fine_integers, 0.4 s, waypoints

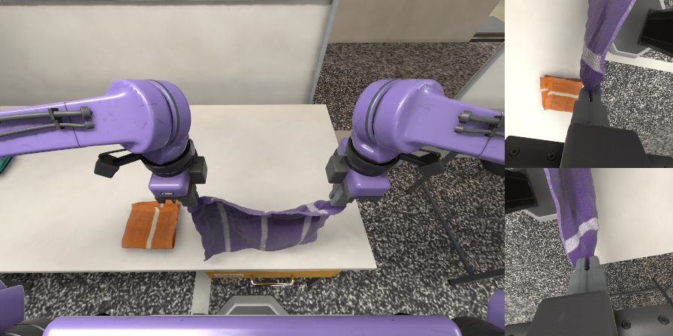R 325 -169 1141, 0 0 -100, 100 0 0, 4. L 324 121 1141, 0 0 -100, -100 -1 0, 2. Base. Head 0 54. Camera 125 0 1523, 58 0 -81, 0 -100 0
32520,-16887,114065,-22180,-22216,-44,416,32413,12100,114075,-22268,22137,51,242,0,0,0,-13,9500

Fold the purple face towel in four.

32390,-16881,114118,-22201,-22228,-75,578,32287,12108,114124,-22273,22126,44,0,0,0,0,-29,9495
